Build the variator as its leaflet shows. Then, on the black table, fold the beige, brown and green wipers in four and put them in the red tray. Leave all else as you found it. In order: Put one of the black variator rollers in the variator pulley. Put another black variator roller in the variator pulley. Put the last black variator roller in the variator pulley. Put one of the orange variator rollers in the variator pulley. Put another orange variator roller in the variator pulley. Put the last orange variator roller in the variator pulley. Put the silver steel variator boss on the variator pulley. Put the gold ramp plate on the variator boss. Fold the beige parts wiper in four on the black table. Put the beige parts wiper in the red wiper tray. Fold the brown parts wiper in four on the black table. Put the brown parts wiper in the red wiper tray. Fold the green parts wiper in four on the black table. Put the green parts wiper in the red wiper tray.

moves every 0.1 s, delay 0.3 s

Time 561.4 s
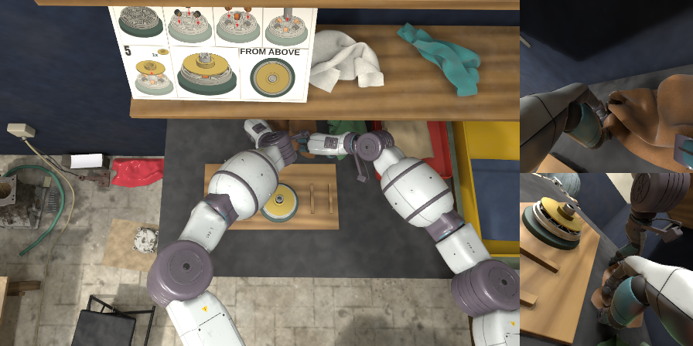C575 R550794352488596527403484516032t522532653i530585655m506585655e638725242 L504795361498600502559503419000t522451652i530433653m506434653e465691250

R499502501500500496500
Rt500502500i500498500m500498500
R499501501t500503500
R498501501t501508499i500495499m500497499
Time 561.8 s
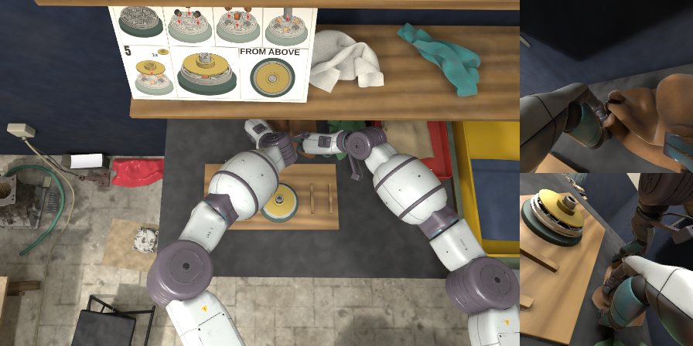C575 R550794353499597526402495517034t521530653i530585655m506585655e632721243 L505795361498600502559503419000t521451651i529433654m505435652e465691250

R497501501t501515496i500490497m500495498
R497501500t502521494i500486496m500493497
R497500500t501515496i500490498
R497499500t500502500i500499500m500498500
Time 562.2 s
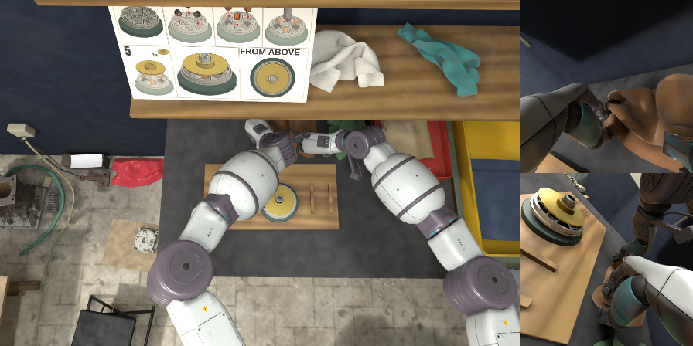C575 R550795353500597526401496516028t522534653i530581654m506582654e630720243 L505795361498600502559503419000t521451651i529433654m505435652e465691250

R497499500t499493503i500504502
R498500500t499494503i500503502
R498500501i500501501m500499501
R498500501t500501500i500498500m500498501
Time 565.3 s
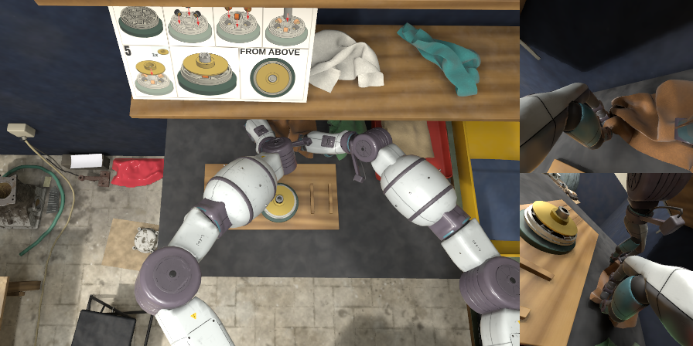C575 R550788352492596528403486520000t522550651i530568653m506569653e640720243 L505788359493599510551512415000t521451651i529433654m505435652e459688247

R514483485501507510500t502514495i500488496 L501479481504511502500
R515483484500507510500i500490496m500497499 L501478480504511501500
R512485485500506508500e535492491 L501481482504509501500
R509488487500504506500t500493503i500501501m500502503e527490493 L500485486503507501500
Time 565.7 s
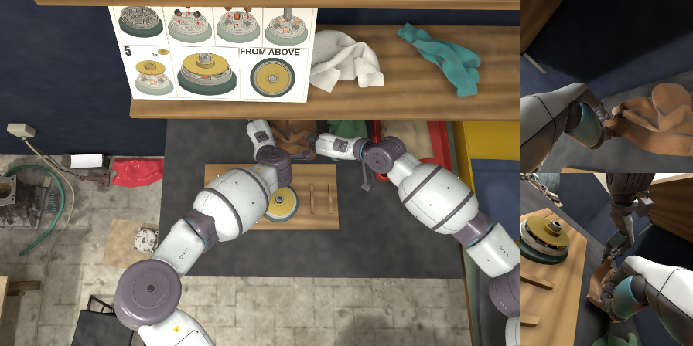C575 R554781347484594530408474530000t521554650i529566653m506565652e657719241 L505779354492598519538520410000t521451651i529433654m505435652e451684241

R506493491500503504500t500496503i500498501m500500502e517494495 L500491491502505501500
R504497495e510499497 L500495494
R502498499500501501500t501500501i500498500m500501500e504500499
Rt502507498i499494498m500497499e501500500
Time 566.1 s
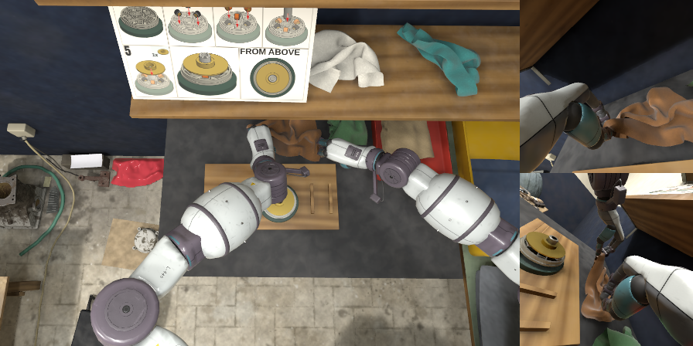C575 R559775342477592532414465537000t521552651i530567654m506566654e671716238 L505772347493597524527526407000t521451651i529433654m505435652e443682232

Rt503515495i499489496m500494498
Rt503517494i499488495
Rt502508497i500493497m500498499
Rt501501500i500498500m500501501
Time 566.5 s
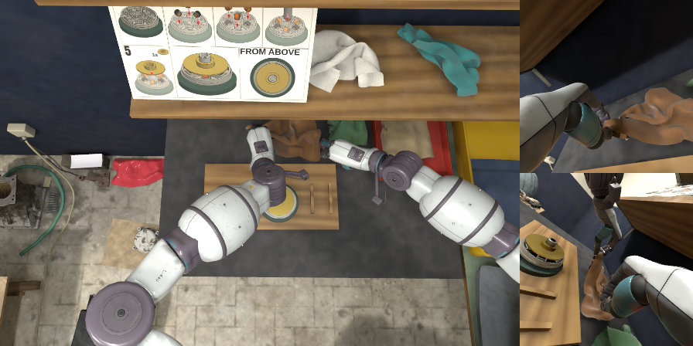C575 R559775341476591533415464538000t521551653i530565655m506564654e674716237 L505771346493597525525526407000t521451651i529433654m505435652e441682231

Rt501500500i500499500
R501500500t501500500i500499500m500501501 L501498499
R503500497499502502500t501494500i501508501m500508501 L503494497501501500500
R505501494498504503500t501485500i501516500m500514501 L506489494501503500500
R507501492498506504500t501481501i500520500m500517500 L510483491502504500500
R509502491497508505500t500483500i500516499m500512499 L513479489502505500500
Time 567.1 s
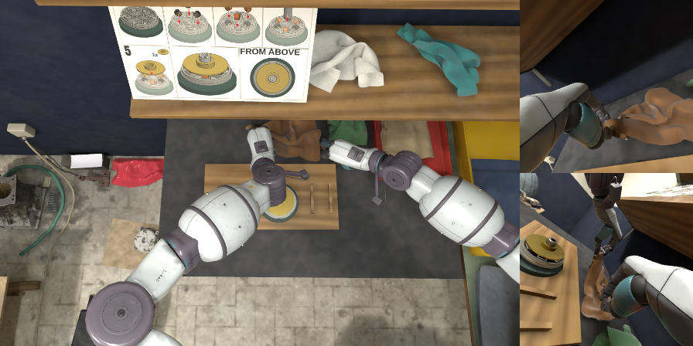C575 R560775341476591532415464538000t521550653i530565655m506563654e674716237 L506771346493597525525526407000t521451651i529433654m505435652e441681231

R509502490497509507500m500511500 L513479489502505501500
R508503490497509507500t500503500i500496500m501500500 L513480490502505501500e494492493
R506503491497509506500t500502500i499497500m500501500e514513490 L513481492502505500500e496492495
R503504491497510506500t500499500i499501500m500503500e511529486 L513482494502505500500
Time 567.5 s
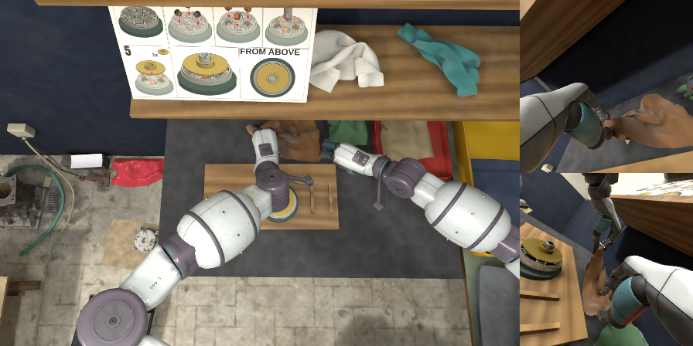C575 R562775338473591531422460548031t521531653i530586655m506581654e679713235 L510764342494596528520528406000t521451651i529433654m505435652e439680228

R502501492498512506500t500493500i500507500m500508500 L511483495502504500500
R501504491499515506500i500506500m500507500 L511486495501504500500
R502503493501516506500 L511486496501504500500
R503503494501517505500 L512485497501504500500
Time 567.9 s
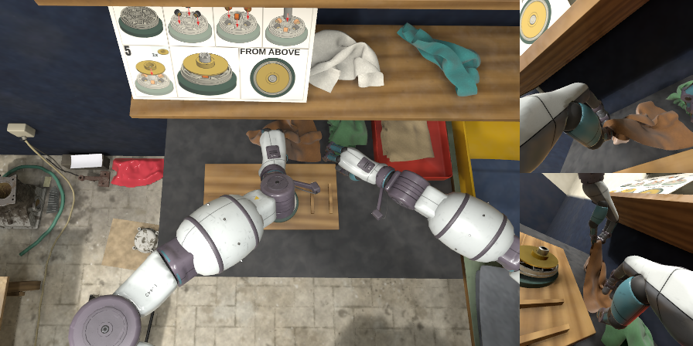C575 R564776334469590532433456559033t521531653i530585655m506585654e685718231 L515756339496595531513532406000t521451651i529433654m505435652e437678226

R502502494501517505500 L511485496502503500500
R501503494501517505500 L511486496502503500500
R500504494502516505500 L510488496502503500500
R499503494502516505500 L510489497501504500500e501494500
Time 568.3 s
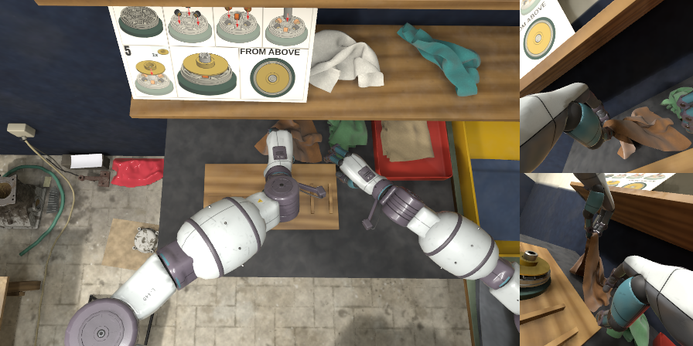C575 R565777332470587538451452572043t521526653i530590655m506590654e684742221 L520750338497594533508533406000t521451651i529433654m505435652e436677225

R499503494501516505500 L509490497501504500500
R499503495501516504500e475532482 L509490498501503500500
R499504496500513503500 L507494498501502500500
R498502498501509502500 L505495499501502500500
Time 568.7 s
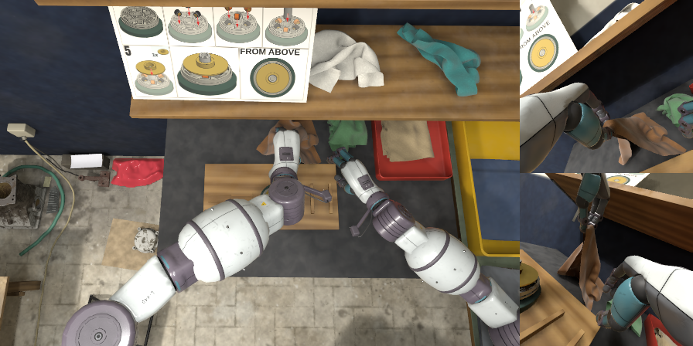C575 R566778329472585545472448580043t521526653i530590655m506590654e677761211 L524745336498593536504536407000t521451651i529433654m505435652e436675224

R499501499501506501500 L502497500
R499501499500503501500 L501498500
R499501499
R500500500500501500500
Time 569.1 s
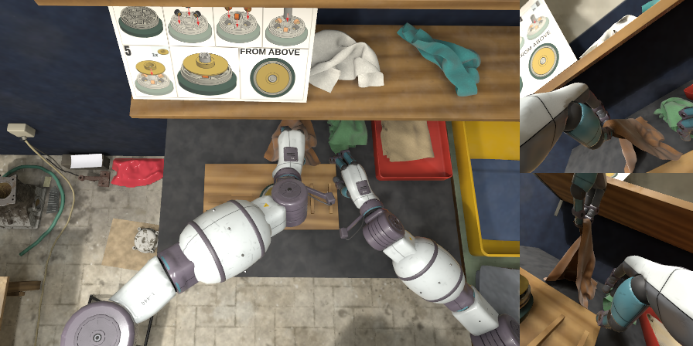C575 R566778329475583550487446583043t521526653i530590655m506590654e669771206 L526742336499593537501537407000t521451651i529433654m505435652e436674224

hold
hold
hold
Re507492506
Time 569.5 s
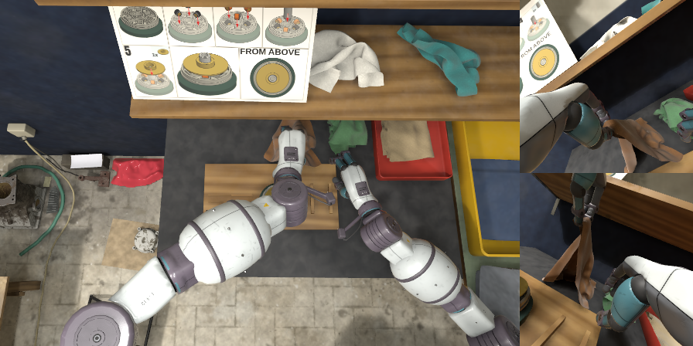C575 R566779328476583550490446584043t521526653i530590655m506590654e667773205 L526742336500593537501537407000t521451651i529433654m505435652e436674224

Re516481513
Re521472518
Re520470519 L501500500
Re519468519
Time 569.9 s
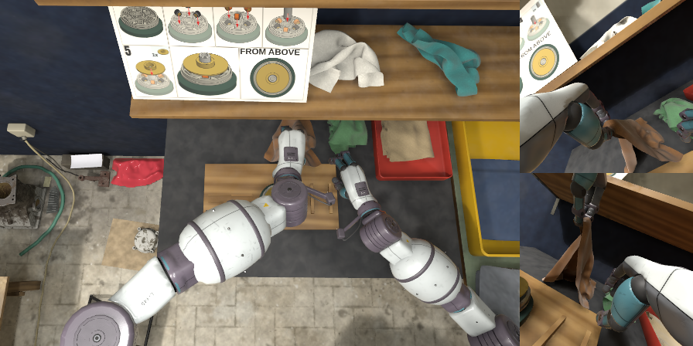C575 R565778328476583551490446584043t521526653i530590655m506590654e668772205 L526742336500593537501537407000t521451651i529433654m505435652e436674224

Re517467519
Re516466519
Re514466518
Re512465518
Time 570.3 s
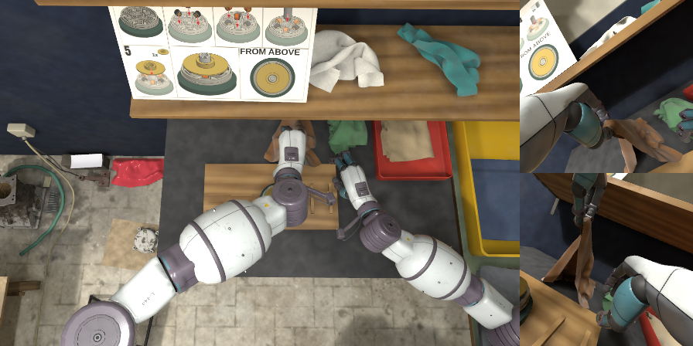C575 R566779328476583551490446583043t521526653i530590655m506590654e676761212 L527742336499593537501537407000t521451651i529433654m505435652e436674224

Re510464518
Re508464517
Re506463517
Re504465515
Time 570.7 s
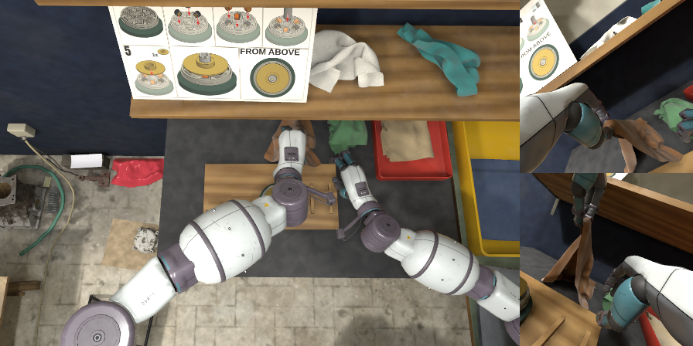C575 R566778328476583551490446583043t521526653i530590655m506590654e681748219 L527742336499593537501537407000t521451651i529433654m505435652e436674224

R500501500
hold
hold
hold
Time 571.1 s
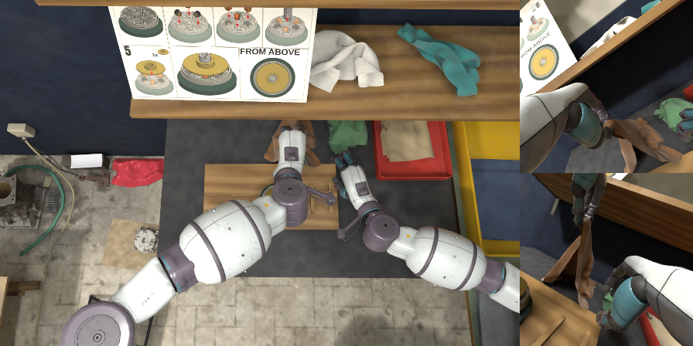C575 R566778328476583551490446583043t521526653i530590655m506590654e684732227 L527742336500593537501537407000t521451651i529433654m505435652e436674224

hold
L501498499502500500500
L502495499504501500500
L503492498507501500500
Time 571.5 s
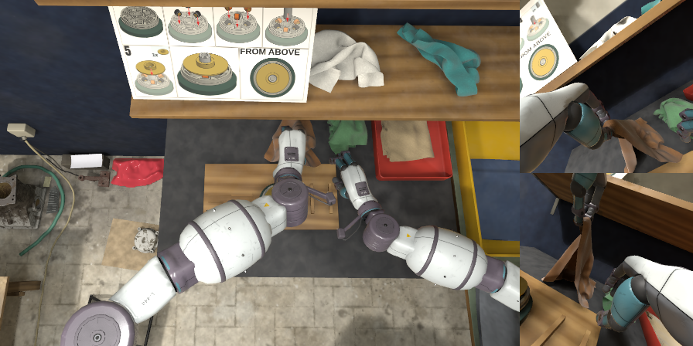C575 R566779328476583551490446584043t521526653i530590655m506590654e684732227 L527742336500593537501537407000t521451651i529433654m505435652e436674224

L504490497508500500500
L505490496509500500500
L505490497508500500500e499501499
Re501496502 L503492498507500500500m501504499
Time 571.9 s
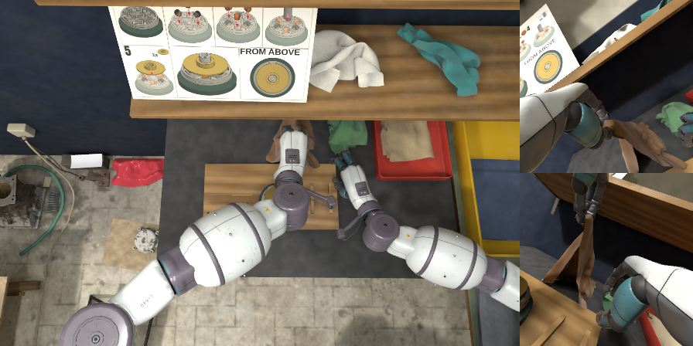C575 R566779328476583551490446584043t521526653i530590655m506590654e684732227 L527740336500590543500543410000t521451651i529433654m505435652e435675223

L503493499506500500500
L502496499
L501498499502500500500
hold
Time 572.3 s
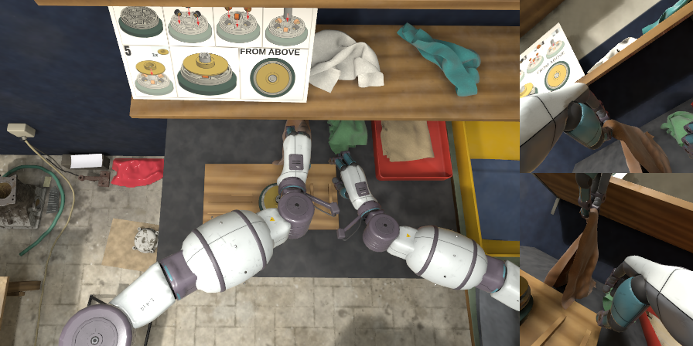C575 R566779328476583551490446583043t521526653i530590655m506590654e684731227 L529735335500585553500553415000t521451651i529433654m506436653e434676223

hold
hold
hold
hold
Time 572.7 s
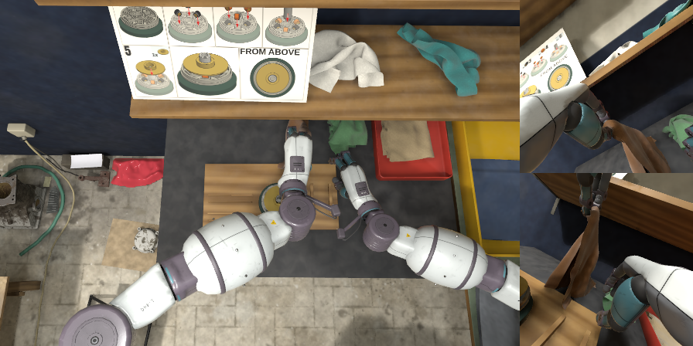C575 R566779328476583551490446584043t521526653i530590655m506590654e684731227 L530735335500584555500555416000t521451651i529433654m506436653e434677223

hold
hold
R502498497500502502500t500498500i500502500m500501500 L502499500
R503496494499506504500m500502500 L505498500501500500500
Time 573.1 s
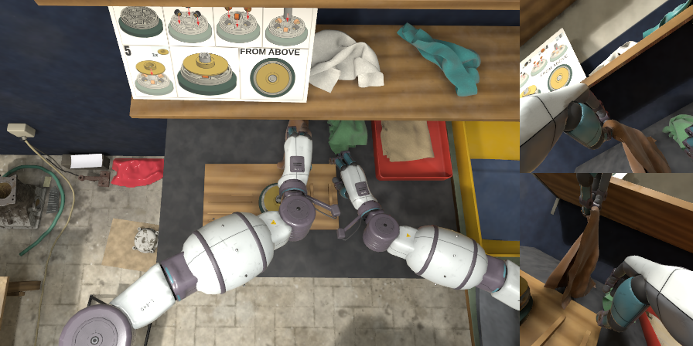C575 R566779328476583551490446584043t521526653i530590655m506590654e684731227 L530735335500584555500555416000t521451651i529433654m506436653e434677223

R505495490498510506500 L509497500502500500500
R505495489498513508500 L511497499502500500500
R505495488498515509500 L512497499502500500500
R503496488498515509500e491518495 L513496500502500500500
R501496489498515509500e489516496 L513496500503500500500
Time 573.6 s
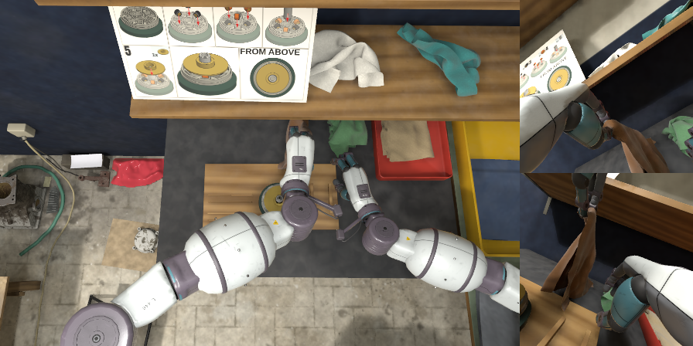C575 R567777326476582551498447585046t521525653i530591655m506592654e684734226 L531734335500583556500556417000t521451651i529433654m506436653e435677224

R500497490498515509500e486517497 L511496500503500500500
R499499489498515510500e484519497 L509498499502500500500
R498500490498515510500e483519497 L507498500
R496500491498515510500e480519497 L505498500501500500500
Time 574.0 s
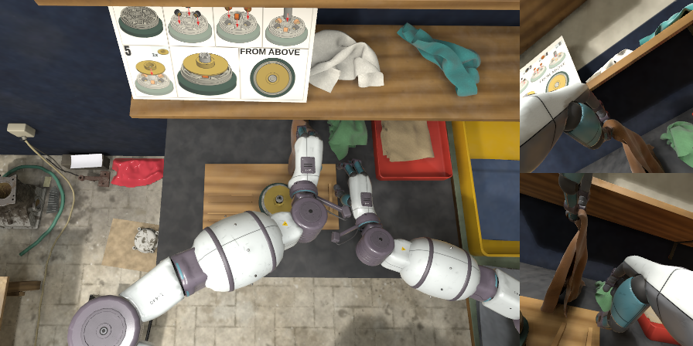C575 R568775322475581554522451584047t521525653i530592655m506592654e682741223 L536732335500581558500558419000t521451651i529433654m506436653e438676227

R494501492499515510500e478519497
R493502492499515510500
R491502492498514511500
R490502493498514511500 L500500500
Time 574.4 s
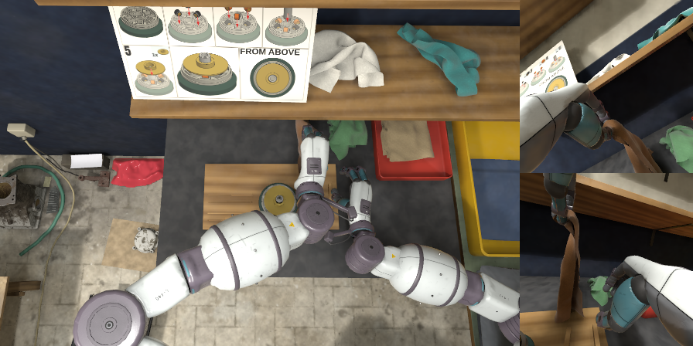C575 R568775317475579557548460578047t521525653i530592655m506592654e673751221 L540731335500580560500560420000t521451651i529433654m506436653e440676229

R490503494499514510500
R490503495499512508500e476512499
R492502497499509506500
R494501498499505504500
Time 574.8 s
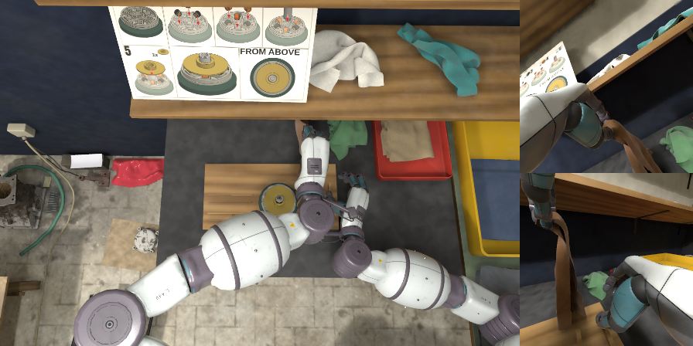C575 R564775314474576560568470567047t521525653i530592655m506592654e663759219 L539732335500580560500560420000t521451651i529433654m506436653e440676229

R497502499500503502500
R499500500
hold
hold
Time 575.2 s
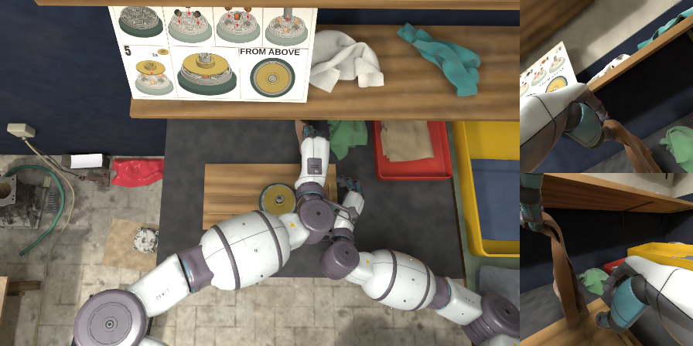C575 R561776313474575561577477560047t521525653i530592655m506592654e658761219 L539732335500580560500560420000t521451651i529433654m506436653e440676229

hold
hold
hold
hold
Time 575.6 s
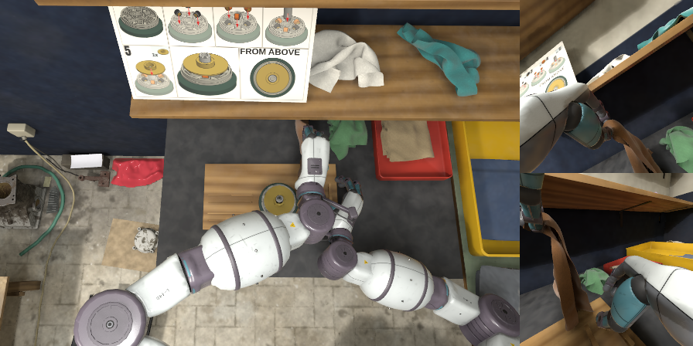C575 R561776313475574562577477559047t521525653i530592655m506592654e658761219 L540732335500580560500560420000t521451651i529433654m506436653e440676229

hold
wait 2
Re504492506
Re507481513
Re509473518
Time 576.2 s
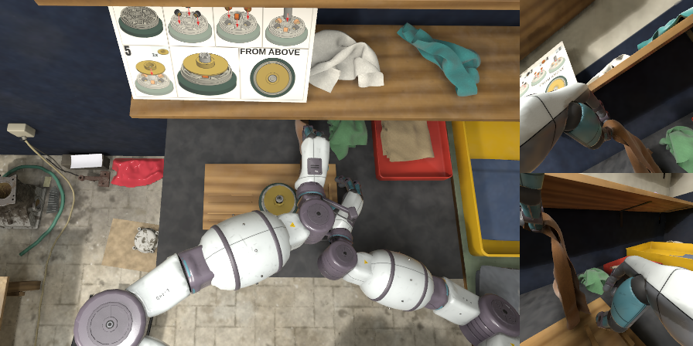C575 R561776313475574562577477559047t521525653i530592655m506592654e658761219 L540732335500580560500560420000t521451651i529433654m506436653e440676229

Re509470518
Re507469518
Re506468517
Re505470516
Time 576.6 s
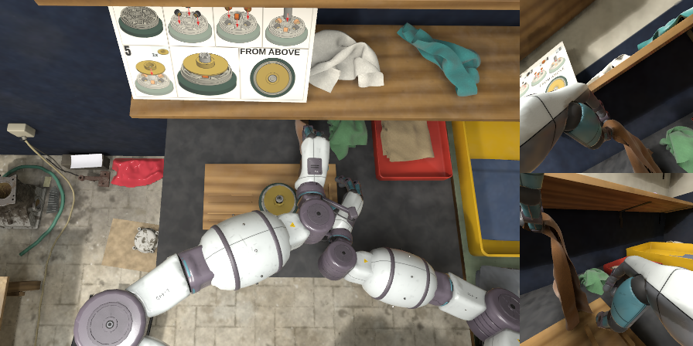C575 R561776313475574563578477559047t521525653i530592655m506592654e660755223 L540732335500580560500560420000t521451651i529433654m506436653e440676229

Re503479511
hold
hold
hold
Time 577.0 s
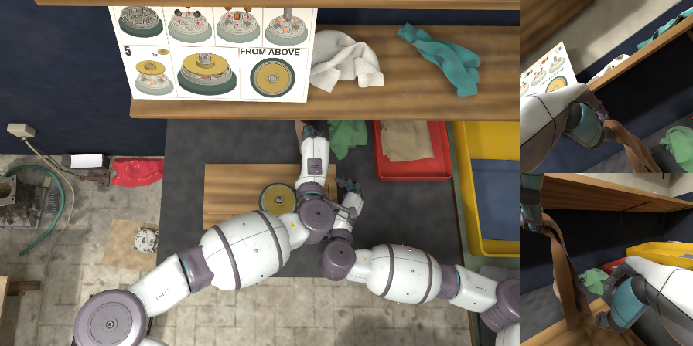C575 R561776313475574563577477559047t521525653i530592655m506592654e662743230 L539732335500580560500560420000t521451651i529433654m506436653e440676229

R500500500
Rt500503500i500497500m500498500
R500501501502499501500t500506500i500494500m500495500
R499502501505498503500
R499504502509496505500t500505500i500494500m500495500
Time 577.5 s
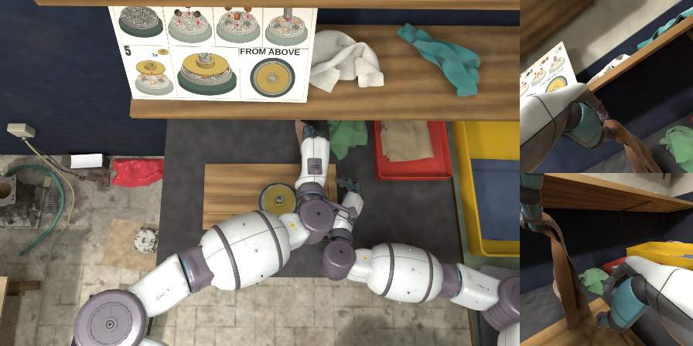C575 R561776313475574562577477559047t521525653i530592655m506592654e663741231 L540732335500580560500560420000t521451651i529433654m506436653e440676229

R499504503512495506500t500504500m500495500
R499505504514494506500t500504499i500496499m500499500e512507492
R497506504513494506500t500501500i500499500m500499500
R497506506511495506500t500501500i500498500m500499500
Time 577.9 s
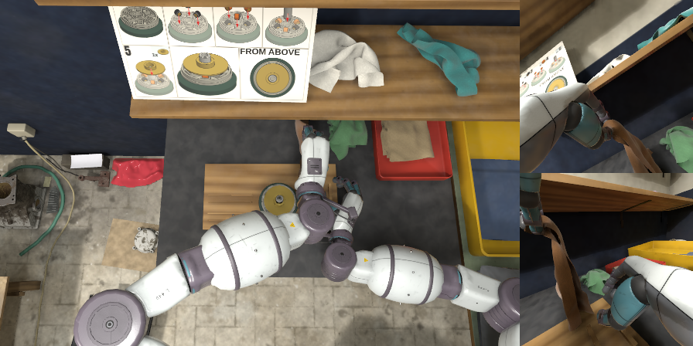C575 R560777314471569566577476560036t521530653i530585655m506587654e664742230 L539732335500580560500560420000t521451651i529433654m506436653e440676229

R496506507509496505500t500505499i500496499m500497499e501516490
R495505508t500499500i501500500m500499500e497517491
R495506508t500499500i500502500e493515493
R495506509
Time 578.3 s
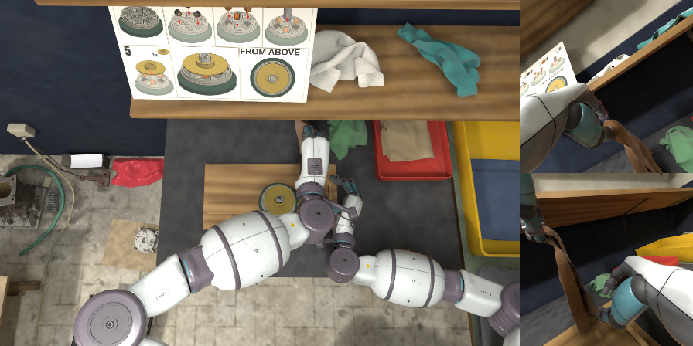C575 R559778316460555574574472561030t521533653i530582655m506585654e668745227 L540732335500580560500560420000t521451651i529433654m506436653e440676229

R495507509
R495508510
R494507511
R494507509
